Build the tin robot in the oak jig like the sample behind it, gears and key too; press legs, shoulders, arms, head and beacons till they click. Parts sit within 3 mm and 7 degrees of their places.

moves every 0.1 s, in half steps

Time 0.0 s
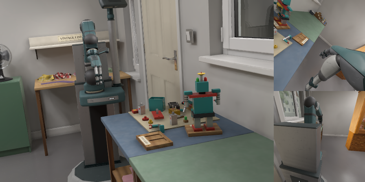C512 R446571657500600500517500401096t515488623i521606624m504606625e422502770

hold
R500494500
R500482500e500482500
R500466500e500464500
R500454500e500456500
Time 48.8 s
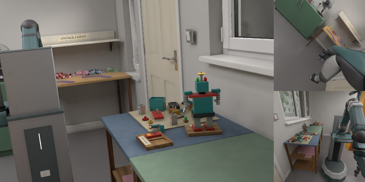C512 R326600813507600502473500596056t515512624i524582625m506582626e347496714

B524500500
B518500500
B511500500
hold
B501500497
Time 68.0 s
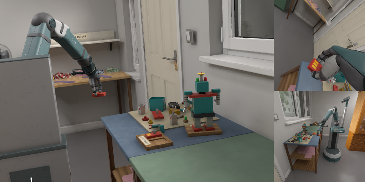C512 R438594685510599497524500597035t515520624i523570625m506570625e403493589

B439500499
B443500499
B447500500
B452500500
B457500500
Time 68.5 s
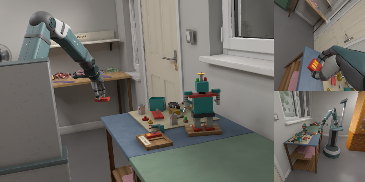C512 R446594655510599497524500597035t515520624i523570625m506570625e410493559

B463500500
B468500500
B474500500
B480500500
B487500500
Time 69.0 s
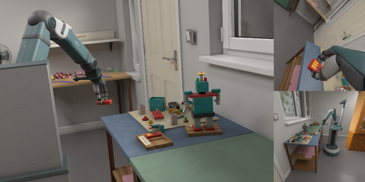C512 R450594639510599497524500597035t515520624i523570625m506570625e414493543

B493500500
hold
hold
hold
R507516523
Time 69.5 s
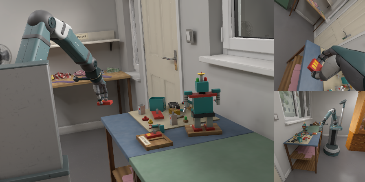C512 R450594638510599497524500597035t515520624i523570625m506570625e415493542

R514534546500498500500
R518548566
R519552571500498500500
R520554574501498498500
R520556577501498498500
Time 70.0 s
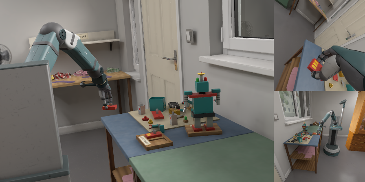C512 R455607655510599497522501597035t515520624i523570625m506570625e420507557

R522556578501498498500
R522554575501498498500
R521552572t500517496m500493498
R519548568501498498500
R514538553
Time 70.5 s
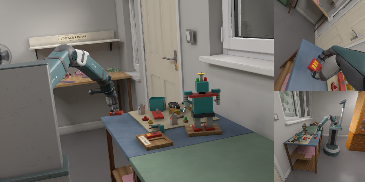C512 R461621674510599496521501598035t515521624i523570625m506571625e425530573

R508528536
R504512519
hold
hold
R498500499
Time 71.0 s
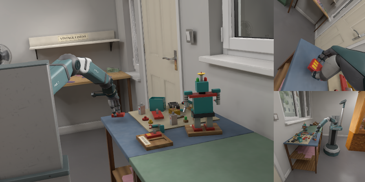C512 R462625680511599497520501598035t514521624i523570625m506571626e426538576

R500504500
R501520498503500499500
R499536497
R499534497
R501524498t502516497
